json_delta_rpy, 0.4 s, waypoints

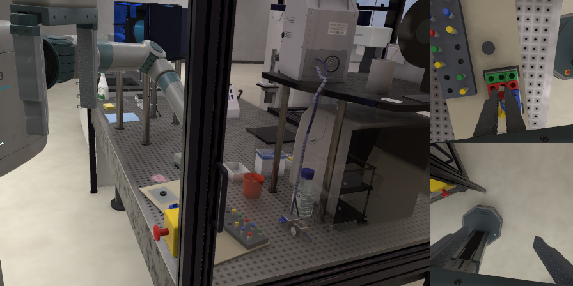R 357 -219 1446, 0 0 -100, 0 -100 0, 128. L 426 463 969, 1 0 -100, -74 -68 -1, 12. Base. Camera 623 -692 1597, -11 93 -34, 99 14 7

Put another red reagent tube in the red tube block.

{"right": {"position": {"x": 1.4, "y": -0.2, "z": -0.5}, "rotation": {"roll": 0.0, "pitch": 0.1, "yaw": 0.0}}, "left": {"position": {"x": -4.3, "y": 0.9, "z": -9.6}, "rotation": {"roll": 0.1, "pitch": 0.5, "yaw": -0.3}, "grip": 0.00}, "base": {"forward": -0.2, "left": 0.0, "turn_left": 0.0}}
